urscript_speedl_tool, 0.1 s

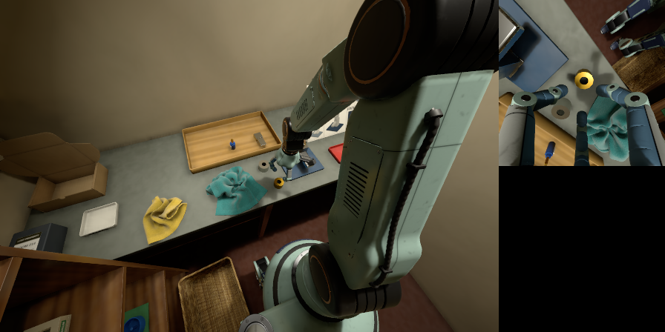R 144 608 381, 0 100 1, -77 1 -63, 50, tips 0 -33 146, 28 17 146, -28 16 147. Base. Head -18 56. Camera 1544, 0 83 56, 100 0 0

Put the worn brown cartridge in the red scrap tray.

speedl(in_tool([-0.030, -0.077, -0.203, -0.01, 0.02, 0.68]), a=5)
rq_move(181)
set_thumb([0.000, 0.010, 0.000])
set_index([-0.014, -0.008, -0.005])
set_middle([0.019, -0.012, -0.005])
set_base([0.000, 0.000, 0.00])
set_head([0.00, 0.00])
